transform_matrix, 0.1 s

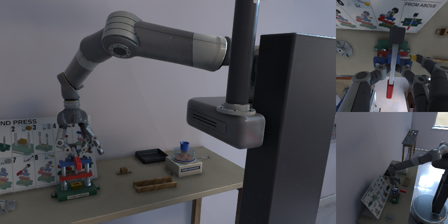R 500 460 173, -11 -1 -99, 4 -100 1, 5, tips 0 -14 175, 30 67 179, 0 14 177, -30 97 176. Base. Camera -539 572 558, 88 -43 -20, -43 -90 5
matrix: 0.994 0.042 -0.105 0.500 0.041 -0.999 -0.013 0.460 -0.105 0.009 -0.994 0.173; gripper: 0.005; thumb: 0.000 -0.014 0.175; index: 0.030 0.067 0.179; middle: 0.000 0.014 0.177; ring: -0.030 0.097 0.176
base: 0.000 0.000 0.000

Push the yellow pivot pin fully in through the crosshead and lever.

matrix: 0.992 0.061 -0.107 0.499 0.061 -0.998 0.000 0.474 -0.107 -0.007 -0.994 0.173; gripper: 0.000; thumb: 0.000 0.013 0.160; index: 0.030 0.058 0.179; middle: 0.000 -0.028 0.151
